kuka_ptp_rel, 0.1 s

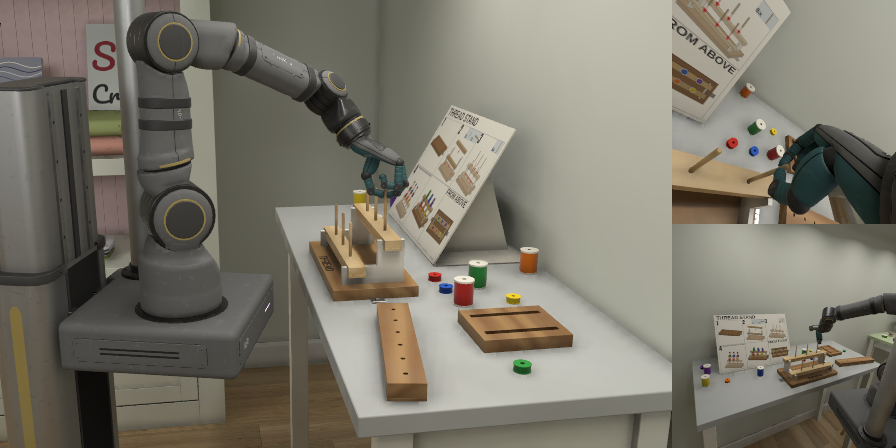R joints -32 -9 12 122 -43 55 77, 381 178 157, 4 -11 -99, 97 -22 6, 0, tips 15 30 90, 16 45 92, 5 36 59. Torso joints 496. Base. Camera 455 -1139 465, -12 96 -26, 99 12 0

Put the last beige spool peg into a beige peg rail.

PTP_REL {A1 0.03, A2 0.19, A3 0.06, A4 0.24, A5 -0.24, A6 -0.27, A7 0.40}
